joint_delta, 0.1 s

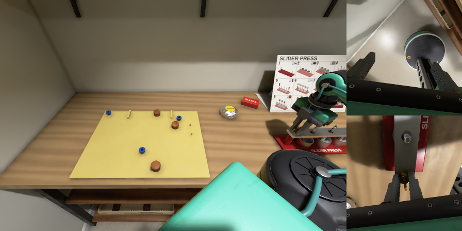R joints 87 138 -86 117 -87 90 -88, 130 -683 104, 0 -1 -100, -92 38 -1, 17. L joints 6 122 23 126 133 -93 42, 349 351 328, 0 0 -100, 0 -100 0, 110. Torso joints 609. Base. Head -37 42. Camera 117 -52 528, 60 -45 -66, -61 -80 0

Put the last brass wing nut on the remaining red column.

R508503484503491489770491 L498495495509492507504500 T508 B500500500 E501500
